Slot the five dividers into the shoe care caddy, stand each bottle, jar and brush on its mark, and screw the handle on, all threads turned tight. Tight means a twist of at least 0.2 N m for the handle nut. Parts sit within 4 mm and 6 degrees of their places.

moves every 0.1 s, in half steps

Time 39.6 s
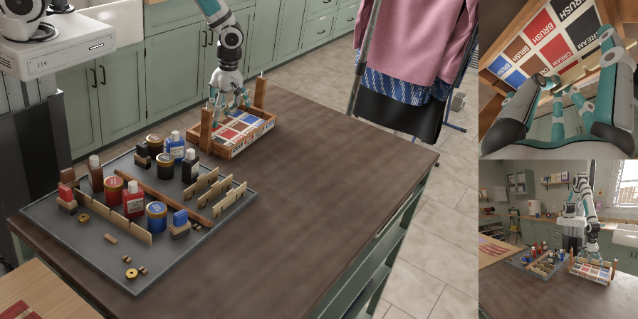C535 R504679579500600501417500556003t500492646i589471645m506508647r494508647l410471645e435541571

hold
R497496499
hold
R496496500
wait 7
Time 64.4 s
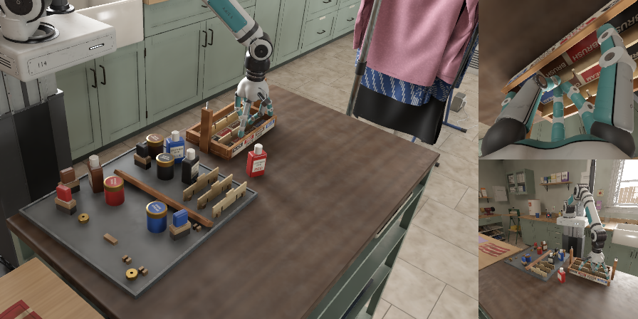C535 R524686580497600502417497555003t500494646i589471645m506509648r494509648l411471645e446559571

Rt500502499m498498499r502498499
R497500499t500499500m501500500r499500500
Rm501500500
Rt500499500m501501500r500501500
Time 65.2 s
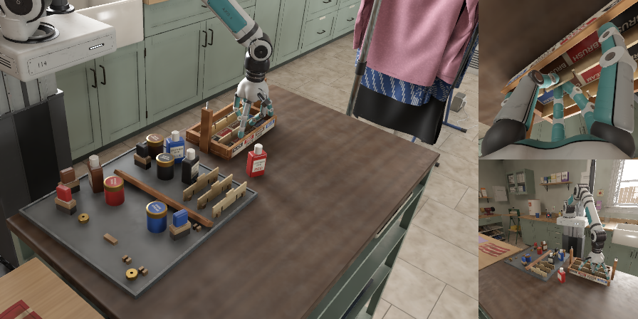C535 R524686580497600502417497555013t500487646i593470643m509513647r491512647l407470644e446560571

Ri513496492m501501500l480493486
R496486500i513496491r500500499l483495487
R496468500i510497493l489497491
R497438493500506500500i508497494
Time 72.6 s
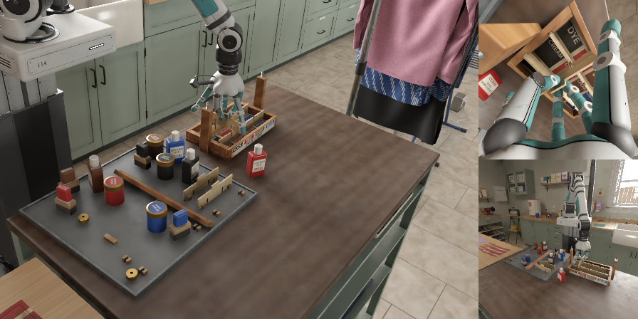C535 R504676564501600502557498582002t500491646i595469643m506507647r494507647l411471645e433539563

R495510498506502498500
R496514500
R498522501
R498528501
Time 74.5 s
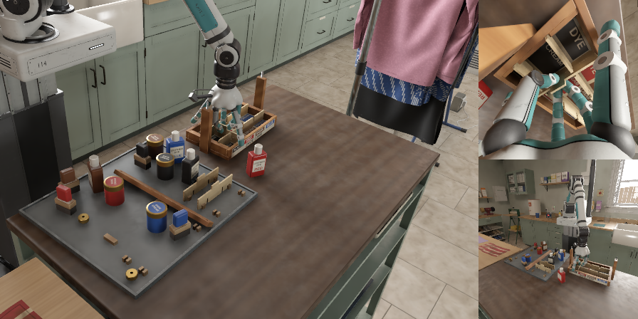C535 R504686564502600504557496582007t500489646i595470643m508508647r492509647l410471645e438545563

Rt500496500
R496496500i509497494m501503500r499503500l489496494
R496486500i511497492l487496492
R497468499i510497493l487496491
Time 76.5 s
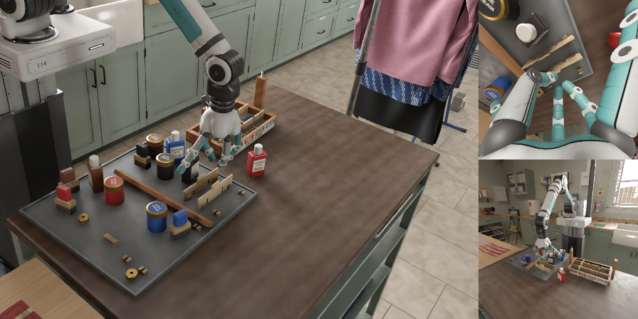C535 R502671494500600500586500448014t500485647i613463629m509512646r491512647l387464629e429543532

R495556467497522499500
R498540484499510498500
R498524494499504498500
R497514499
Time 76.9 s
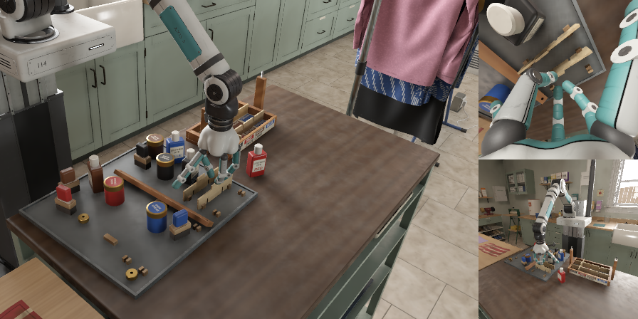C535 R502679491500600500581500442014t500485647i613463629m509512646r491512647l387464629e432550528

R497506499
hold
hold
R496506502
R496514502501500502500
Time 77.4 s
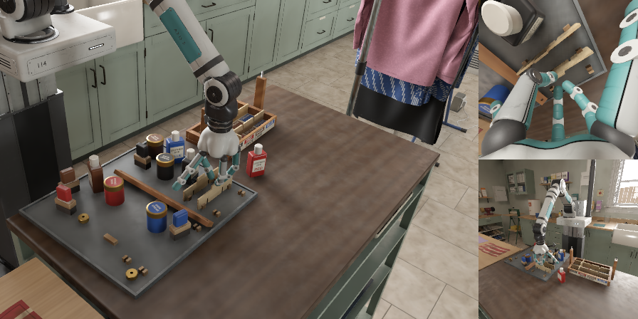C535 R502680491500600499581499442014t500485647i613463629m509512646r491512647l387464629e433551528

R498520501
R497522499
R496522500
R496518500t500502500m499499500r501498500
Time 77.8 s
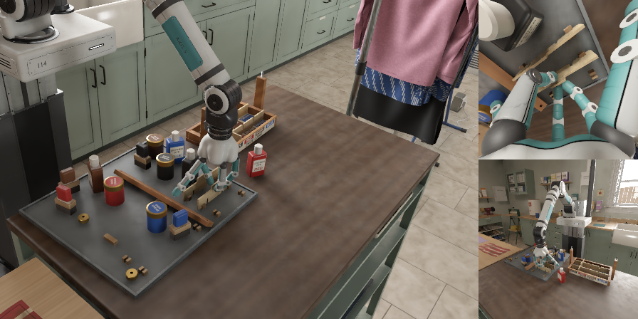C535 R501685491499600500581500442014t500485647i613463629m509512646r491512647l387464629e435554527

R498512501t500506500m497496500r503496500
Rr503496500
R497500499t500506500m497496500r504495500
R497498499t500506500m496496500r504495500
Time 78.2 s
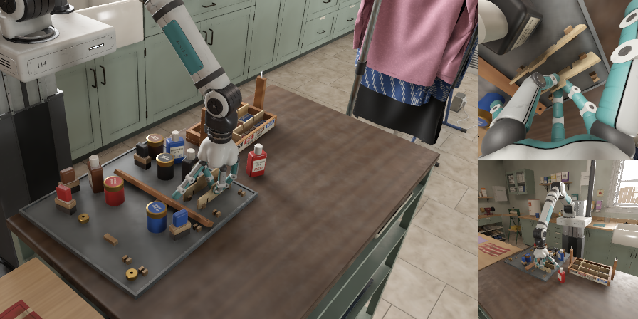C535 R502687491499600500581500442006t500491647i613463629m507509647r493509648l387464629e435555527

Rt500501499m496496500r505494501
Rt500504496i499500501m497497497r503496496
R497496499t500508494i496501504m495495494r505494493l503501502
R497482499t500511494i494502505m494494494r506493492l506502506
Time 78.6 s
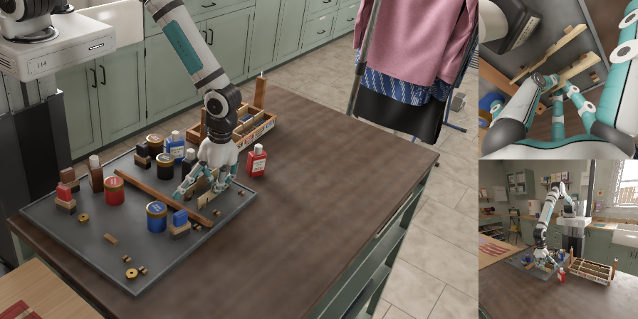C535 R502687491499600500581500442003t500491647i612464630m507508647r494507648l388464630e435555527

R496464502i494502505l506502505
R498448505502496499500t500508495i494502505l506502505
R499440513502492499500i494502505m494493495l506502505
R506440541500482500500i494502505l506502505
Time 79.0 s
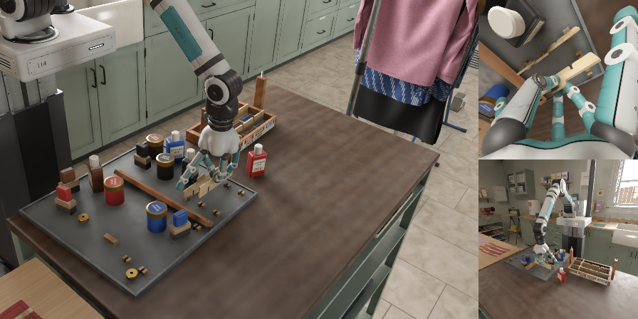C535 R502677493500600500583500444003t500492646i604466636m506508647r494508647l396466637e432549529

R514444572500468500500t500508496i494502504l506502504
R519454600500454500500
R523464614500448500500i497501502r506493495
R523472620500444500500i495502503l504501502
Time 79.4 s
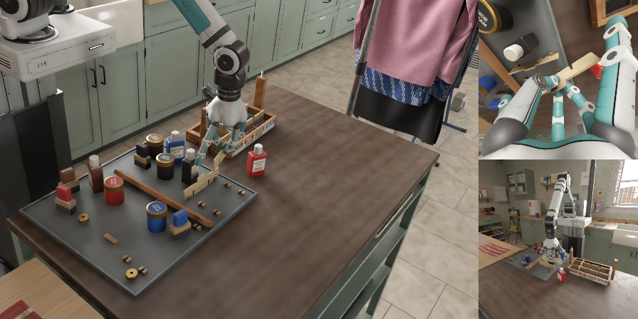C535 R506667513500600500596500473003t500493646i598468641m506508647r494508648l402468641e431541540

R524478622500442500500l505501503
R524486622501444502500
R524490622503444501500t500508495i498501501m494492494l504501502
R524494624502442499500
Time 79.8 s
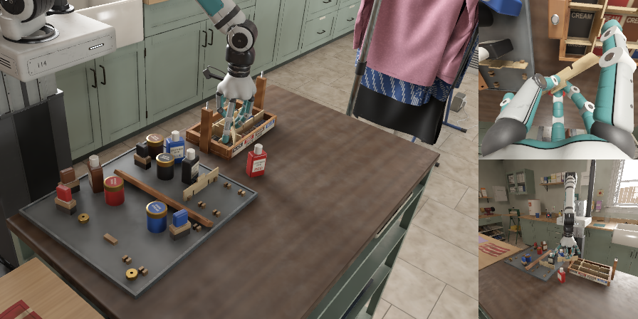C535 R511664540499600499599501516002t500493646i594470643m506508647r494508648l407469644e432539553

R524496624502442499500i498500501
R523502625502444499500i498500501r505494495l502501501
R524506622502444499500
R525512619500444500500
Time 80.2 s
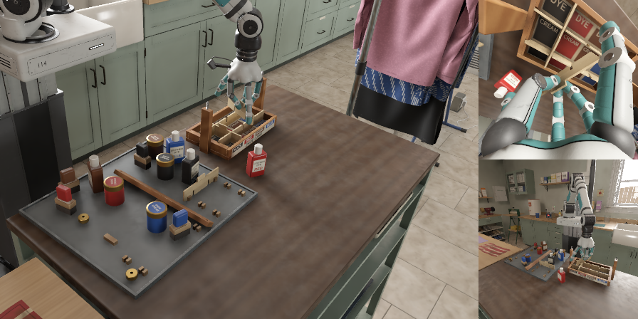C535 R517665567500600500583500556003t500493646i592470644m506508646r494508647l409470645e435541565

R521520615500446500500
R517526595502456499500
R513528570502468499500
R506528541502480499500
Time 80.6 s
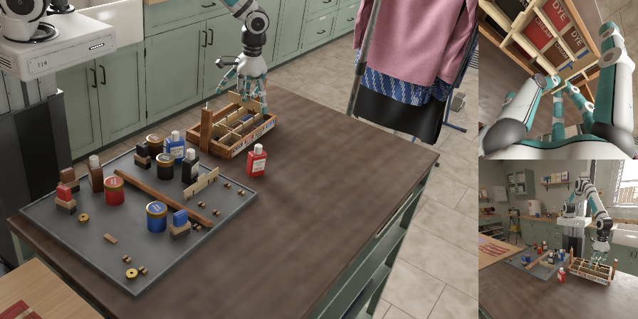C535 R521671588499600499559501581003t500493646i592470644m506508646r494508647l410471645e439548575

R501524519
R498518505502498499500
R496510502
R497504499
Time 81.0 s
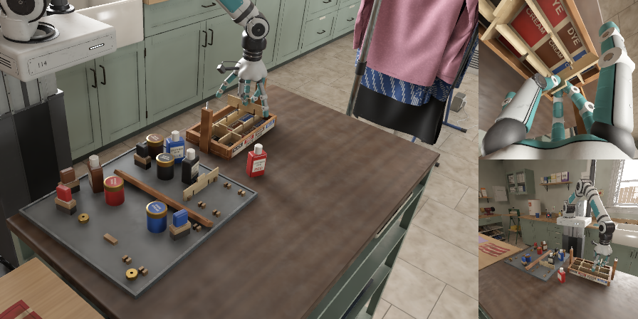C535 R522675591499600500556500583003t500493646i592470644m506508646r494508647l410471645e441551577

R497500499499500498500m493492494r505495496l501500500
hold
hold
R497500497505500502500
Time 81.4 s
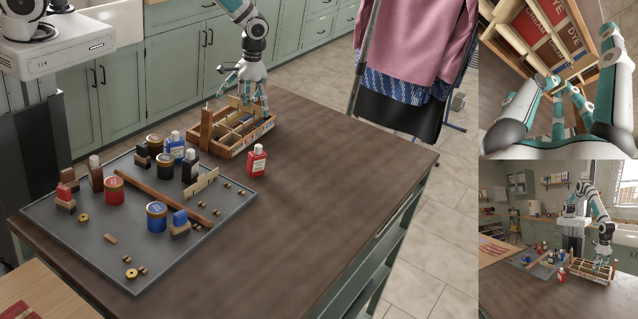C535 R522676591500600500556500583003t500493646i592470644m506508646r493508647l411471645e441551577

R496504495510502503500
R496508495
R497514497503500501500
R497522499
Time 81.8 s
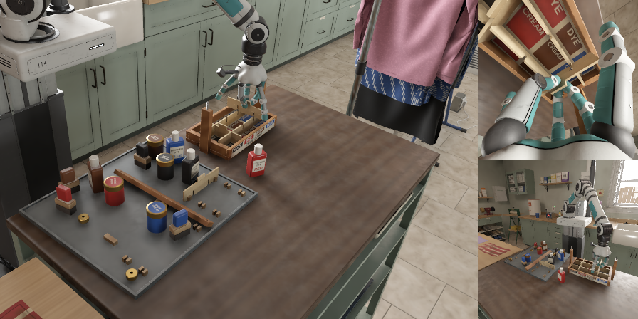C535 R522678591498600504556498583003t500493646i592470644m506508646r493508647l411471645e442553575

R497526499
R497528499
R497528499
R498520501
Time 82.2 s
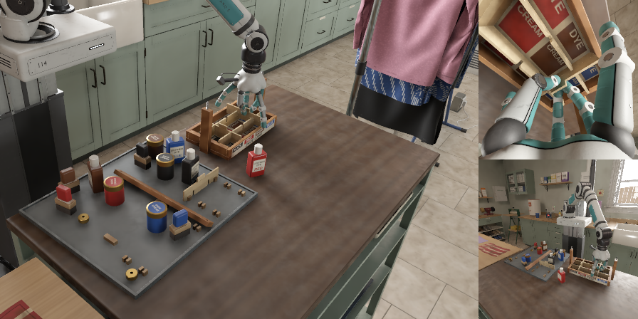C535 R522685590498600504556498583003t500493646i592470644m506508646r493508647l411471645e444557576

R496512502
R496504500
Rt499508495m492491493r505495497
R497500499
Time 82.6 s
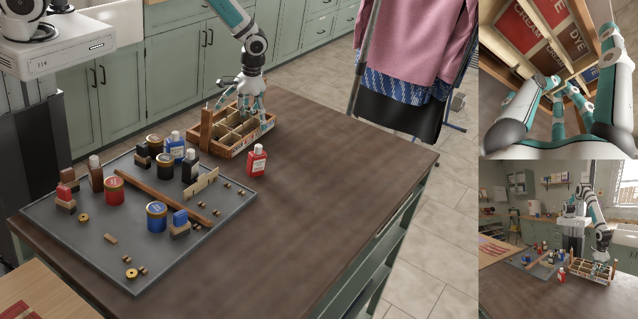C535 R522686591498600504556497583003t500493646i592470644m506508646r493509647l411471645e445558576

hold
Rt499506496m494493495r504496497
R497498499t500502499m498498498r501499499
Rt500499500m500501500r500501500
Rr499501500
Rt500499500m500501500
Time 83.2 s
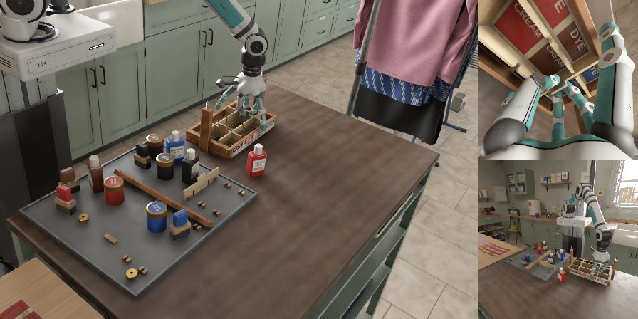C535 R522686591498600504556497583006t500491646i592470644m507510647r492510648l411471645e445558576

R496496500t500499500m500501500r500501500
Rt500497500m502502500r499502500
Rt500495500i507498496m502502500r498503499l492498496
Rt500495500i512496492r499502499l487496492
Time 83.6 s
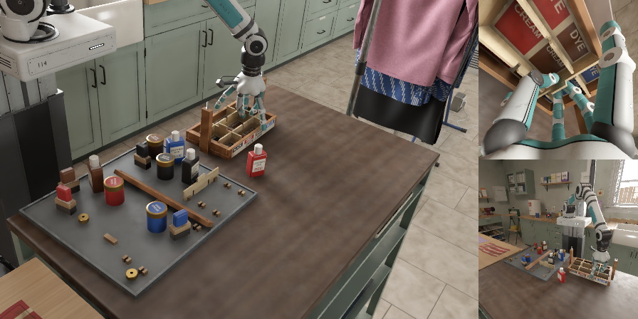C535 R522686591498600504556497583012t500487646i595469643m508512647r491512647l407470643e445558576

Ri516495489l487496492
R498488501i512496491l487496491
R498472501i509497493l491497493
R497454497t500496501i506498495m502503500r498503500l492497494
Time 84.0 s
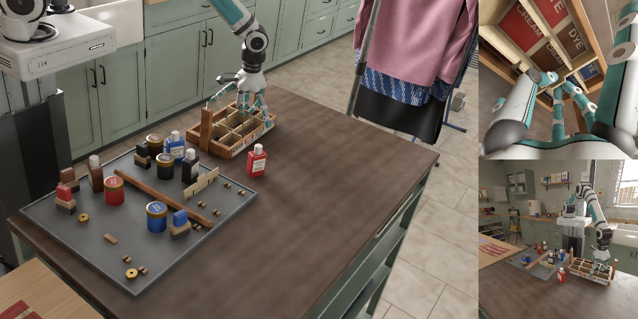C535 R522683591498600504556497583014t500485646i610464632m509512647r491513647l392465633e444556576

R495440493t500493501m504506500r496506500l494498495
R486430476t500493500m504506500
R473426450m503504500
R463428424498500501500l498499498
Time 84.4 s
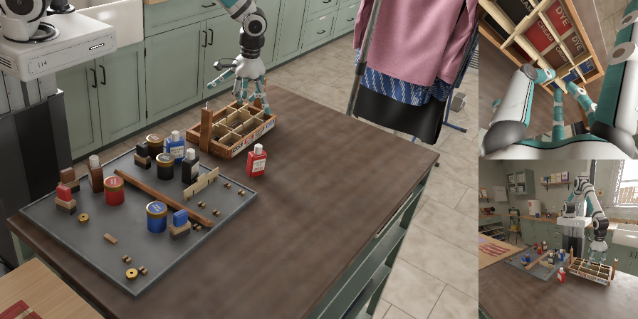C535 R518668583499600504556497583028t500478646i612463630m513518647r487518647l390464632e438546572

R454434409
R449440400498502501500l497499497
R447446396l499500499
R448454394497500499500l499500499
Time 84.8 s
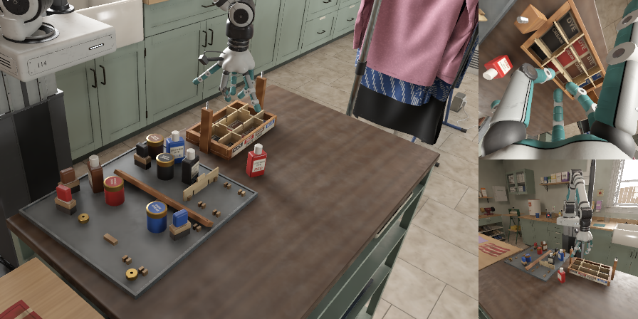C535 R509657564499600503557498582029t500477646i612463630m513518647r487518647l388463630e428533563

R447460392
R445466391
R444474389496500502500
R443484387
